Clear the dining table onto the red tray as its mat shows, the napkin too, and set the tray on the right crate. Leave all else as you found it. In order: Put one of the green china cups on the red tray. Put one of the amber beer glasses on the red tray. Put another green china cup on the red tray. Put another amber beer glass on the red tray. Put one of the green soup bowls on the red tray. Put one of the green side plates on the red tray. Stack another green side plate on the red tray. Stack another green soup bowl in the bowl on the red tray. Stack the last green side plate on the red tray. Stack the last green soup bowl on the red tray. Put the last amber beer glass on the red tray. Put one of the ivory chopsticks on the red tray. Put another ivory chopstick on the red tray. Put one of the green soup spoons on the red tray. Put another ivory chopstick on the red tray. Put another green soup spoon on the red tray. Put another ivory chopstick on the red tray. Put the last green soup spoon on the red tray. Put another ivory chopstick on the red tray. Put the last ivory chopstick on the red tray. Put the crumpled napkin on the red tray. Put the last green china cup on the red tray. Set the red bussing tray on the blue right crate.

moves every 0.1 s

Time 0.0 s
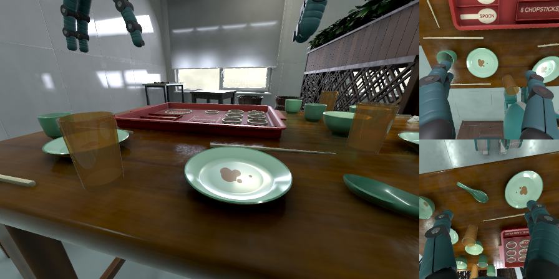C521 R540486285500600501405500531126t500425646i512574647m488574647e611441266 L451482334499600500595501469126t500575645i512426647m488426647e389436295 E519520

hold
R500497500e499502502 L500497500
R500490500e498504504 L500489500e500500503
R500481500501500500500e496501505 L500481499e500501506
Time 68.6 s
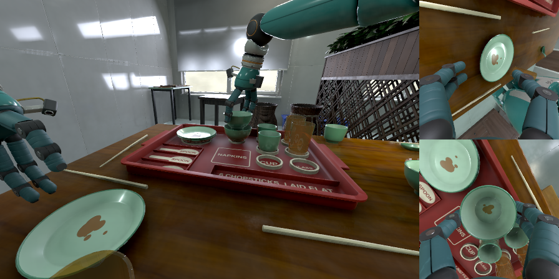C521 R524526379484597519571498571083t500447645i512547646m488547646e570469303 L440533297560577478572436474080t500550646i512452647m488454646e368461252 E500521

R500514500501500500500 L501503500t500495500i500511500m500512500
R500507500 L500503499t500493500i500512500m500512500
L500503499t500492500i500512500m500512500
L500503499t500492500i500512500m500512500
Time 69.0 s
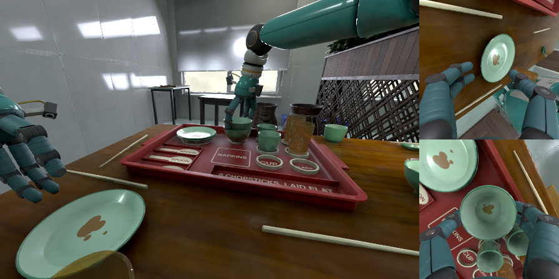C521 R524531378484597520571497571083t500447645i512547646m488547646e571472302 L440535297560577478572436474060t500543646i512466647m488468647e368461252 E500521

L500503499t500489500i500513500m500511500
L500503500t500488500i500506500m500505500
L500503500t500488500i500506500m500505500
L500503499t500488500
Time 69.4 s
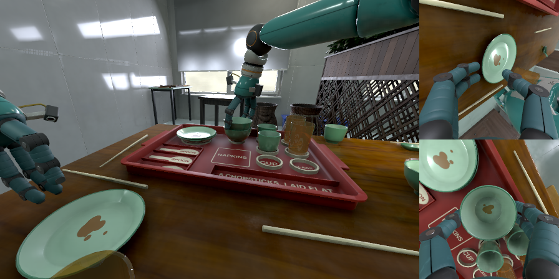C521 R524531378484597520571497571083t500447645i512547646m488547646e571472302 L440536297560577478572436474037t500530646i512476647m488477647e368462252 E500521

L500503499t500493498i500509498m500507498
L501503499t500498500i500502500m500501500
L501504500t500495498i500504498m500504499
L503510498t500486496i500509497m500509498
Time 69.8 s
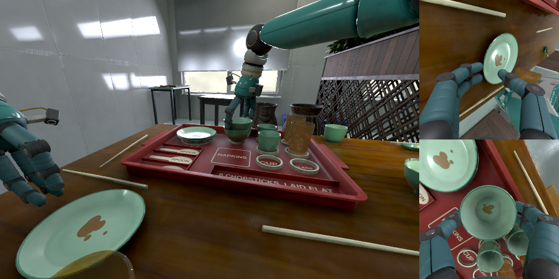C521 R524531378484597520571497571083t500447645i512547646m488547646e571472302 L440538296560577478572436474026t500524645i512481646m488481646e368462252 E500521

L506517496t500499500i500499500m500500501
L507516496t500503502i500496501m500496501
L506511497
L504506498i500496501
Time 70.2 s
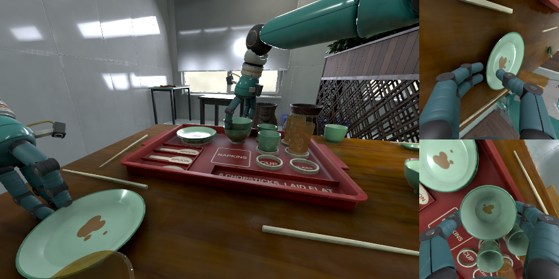C521 R524531378484597520571497571083t500447645i512547646m488547646e571471302 L443544295561577478572436474024t500521645i512481646m488481646e368466254 E500521

L502502499
hold
hold
Rt500508501i500492500m500493500 L500501500t500495500i500504500m500505500
R499499500t500501500i500499500m500499500
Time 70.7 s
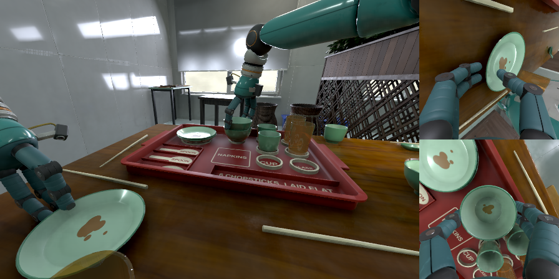C521 R524531378484597520571497571083t500447645i512547646m488547646e571471302 L444544295560577478572436474025t500522646i512480646m488480646e368466254 E500521

R499498500t500499500i500501500m500501500 L500501500t500495500i500505500
R500496500t500498500i500503500m500503500 L500501500t500495500i500505500m500505500
R501485500t500497500i500504500m500504500 L500502500t500495500i500505500m500505500
R502472499500499500500t500494500i500508500m500509500 Lt500495500i500505500m500505500
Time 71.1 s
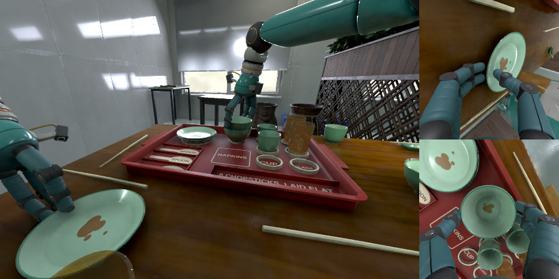C521 R524528378484597520571497571090t500443645i512551646m488550647e571470302 L444545295560577478572436474012t500515646i512485646m488486647e368466254 E500521

R508463493500497500500t500487500i500516500m500517500 L499501500t500495500i500505500m500505500
R518464485499494500500t500492500i500512500m500513500 L499502500t500495500i500505500m500505500
R531479474499491500500t500496500e547488488 Lt500495500i500505500m500505500
R541495465499490501500t500501500i500501500m500501500e560495480 L501501500t500499500i500505500m500505500
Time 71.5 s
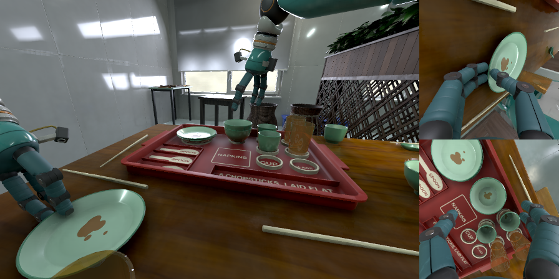C521 R531514372482597518564497577113t500434645i512564647m488564647e584463300 L443546295561577478572436474002t500510646i512491647m488491647e369467254 E500521

R546503461499489501500e561500474 L500502500i500505500m500505500
R546503461499489501500e555500471 L500500500t500492497i500504498m500504498
R546504461498489500500e550498467 L500491500t500479489i500512493m500513493
R546503461498488500500 L500479500t500468480i500520488m500521488
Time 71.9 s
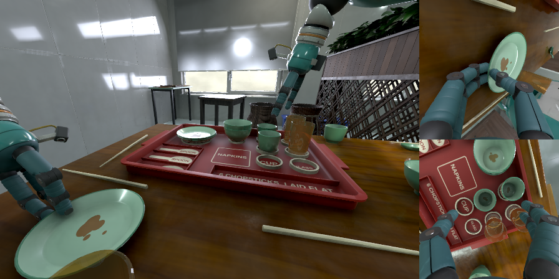C521 R551515355479597515551498586113t500434645i512564647m488564647e609463287 L443544295561577478572436474000t500508645i512493646m488494646e368466254 E500521

R546502461499488501500 L500465500t500469478i500524486m500524485
R545503460499489501500 L501455503500499500500t500469479m500525485
R545503461499489500500 L506455516499494500500m500524486
R545502462499489500500 L512463531499489499500
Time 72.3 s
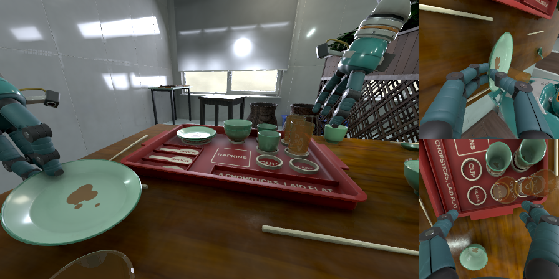C521 R569516340477597511537498593112t500434645i512564647m488564647e626460269 L444529296560577480573436475000t500507645i512494645m488494646e368459252 E500521

R545502462498489500500 L517479544500486499500e510502522
R546502461498489500500 L520493551500486499500e515508531
R546503461499489501500 L521499554500486499500
R544504463499489501500 L521500554500486500500
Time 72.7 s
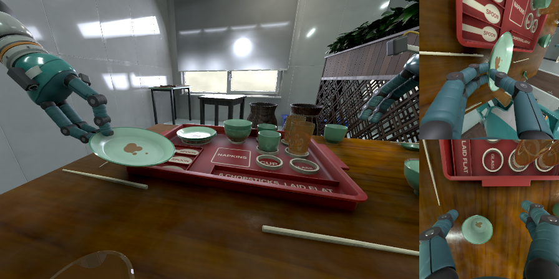C521 R592517321475597506519499598112t500434645i512564647m488564647e636453249 L452522319564577494576436493000t500507645i512494645m488494646e373462263 E500521

R537511468499490500500 L521499554500485500500
R529518475499493500500 L520500555500485500500
R516517486500496500500 L520500555501486500500
R505512496 L521500554501486500500
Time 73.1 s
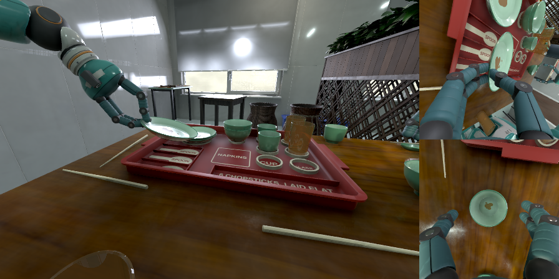C521 R604523310474596503508500600112t500434645i512564647m488564647e638447239 L461522344564577507576436510000t500507645i512494645m488494646e384467278 E500521

R500507500 L521500554501485500500e532503528
R500504500 L520500553500485500500e536501528
L519499550501487499500e536502525
L517500544501489500500
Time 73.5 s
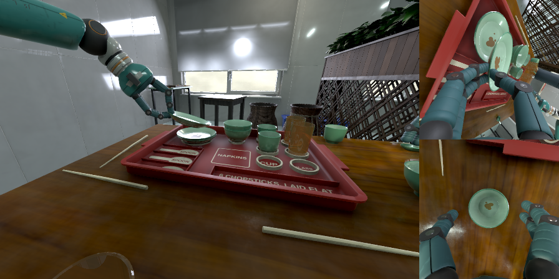C521 R604525310474597502508500600112t500434645i512564647m488564647e638448239 L470522367561577520572436525000t500507645i512494645m488494646e400469290 E500521

L510500529501493500500
L505499515501497500500
L501500506
L501499503
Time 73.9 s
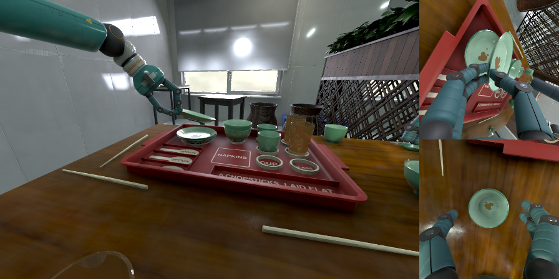C521 R604525310474597503508500600112t500434645i512564647m488564647e638448239 L473522376559577524571436530000t500507645i512494645m488494646e408469294 E500521

hold
hold
L499500500
L499500500
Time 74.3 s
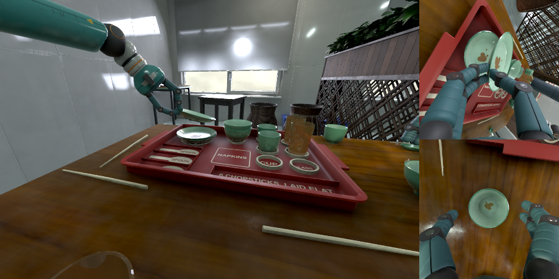C521 R604525310474597503508500600112t500434645i512564647m488564647e638448239 L473522377559577524571436529000t500507645i512494645m488494646e408469295 E500521

R500501500 L500502500
R501509500 L500513499
R501517500 L499525498
R500520500 L499529499
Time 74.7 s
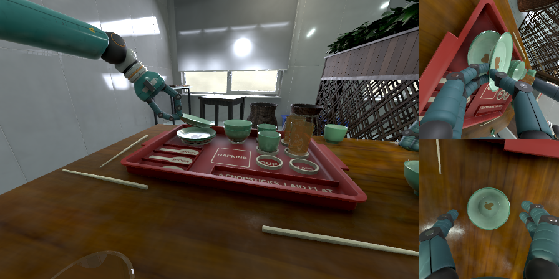C521 R604528310474597502508500600112t500434645i512564647m488564647e638449240 L473526376559577524571436529000t500507645i512494645m488494646e409472295 E500521

R500519500 L499527500
R501516500 L500522500
R501511499 L500515500
R500506499 L500508499
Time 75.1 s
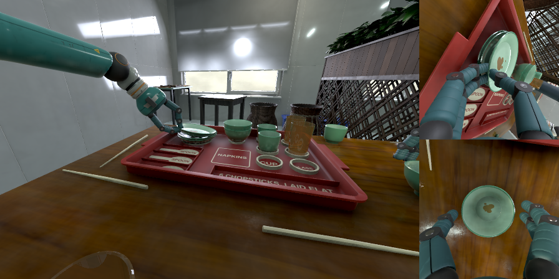C521 R605536310474597502508500600112t500434645i512564647m488564647e638452242 L473538376559577524571436529000t500507645i512494645m488494646e410478294 E500521

hold
hold
hold
Rt500509500i500492500m500492500 L501499501t500483491i500512494m500513494
R500501500t500513500i500488500m500489500 L502498501t500501500i500501500m500501500
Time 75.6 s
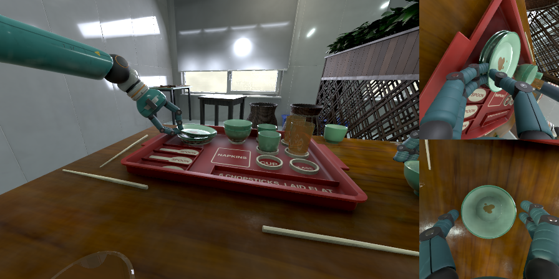C521 R605536310474597503508500600105t500439646i512560647m488560647e638452242 L473538376559577524571436529000t500507645i512493646m488494646e410478294 E500521

Ri500488500m500489500 L503498501t500502500i500499500m500499500
R500501500t500507500i500489500m500489500 L502498501t500503500i500498500m500498500
R500501501t500504500i500495500m500496500 L496498498t500503499i500497499m500497499
R500502501t500491500i500499500m500496500 L490499496t500507500i500493500m500492500
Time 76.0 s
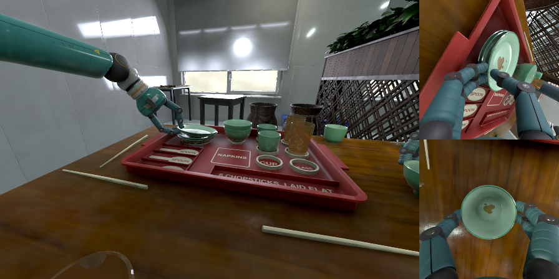C521 R604537310474597503508500600087t500446645i512550647m488550647e638452242 L472537376559577524571436529003t500511645i512490646m488491646e410478294 E500521

Rt500500501i500495500m500496500 L486498495i500492500m500492500
Rt500517501i500484500m500485500 L487495495i500494501
R500494499t500535498i500473498m500475498 L490485496i500498500m500497500
R500487499t500537495i500472496m500473496 L494475497
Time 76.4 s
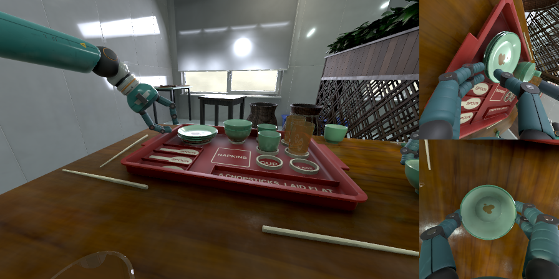C521 R605536310474597503508500600082t500448646i512547647m488546647e638452242 L468533374559577525571436529015t500517645i512484646m488484646e405476292 E500521

R500483500t500536495i500468495m500470495 L497469498
R500484501t500533495i500469495m500471495 L499471499
R500490501t500530496i500471496m500472496 L500482500
Rt500527497i500475497m500476497
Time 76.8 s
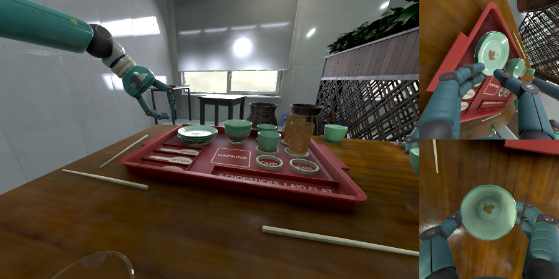C521 R604530310474597503508500600081t500449645i512548647m488547647e638450240 L467523374559577525571436529015t500517645i512484646m488484646e402470292 E500521

R500500500t500523499i500478498m500479498 L500500500
Rt500520499i500480498m500482498
Rt500518500i500482499m500483499 Lt500501501i500499501m500500501
Lt500509503i500491503m500492503
Ri500481498m500482498 Lt500527506i500473506m500473506
Lt500544503i500459503m500457503
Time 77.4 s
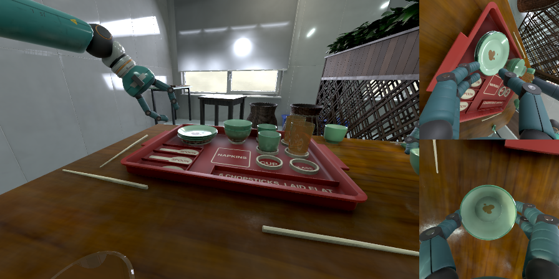C521 R604530310474597503508500600082t500447645i512547647m488546647e638450240 L467523374559577524571436529046t500532650i512469651m488469651e402470292 E500521

Lt500548497i500451497m500455498
Lt500535495i500464495m500465495
Lt500520495m500480495
hold
